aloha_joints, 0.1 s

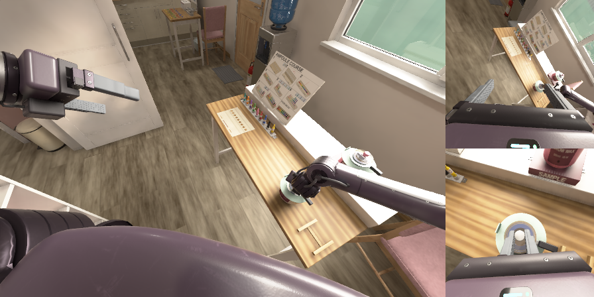R joints 71 46 -102 105 -60 -52 -13, 499 -224 132, 49 -24 -84, -42 -91 1, 20. L joints 103 113 -37 144 -81 41 -28, 320 301 576, 66 -31 -69, 3 -90 44, 110. Torso joints 886. Base. Camera 125 21 769, 58 16 -80, 27 -96 0
[1.799, 1.976, -0.641, 2.514, -1.419, 0.709, -0.493, 1.00, 1.231, 0.794, -1.788, 1.824, -1.054, -0.916, -0.221, 0.18, 0.886, 0.000, 0.000, 0.000]

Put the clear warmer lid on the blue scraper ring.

[1.799, 1.976, -0.640, 2.513, -1.419, 0.709, -0.493, 1.00, 1.230, 0.794, -1.788, 1.823, -1.053, -0.915, -0.221, 0.36, 0.886, 0.000, 0.000, 0.000]
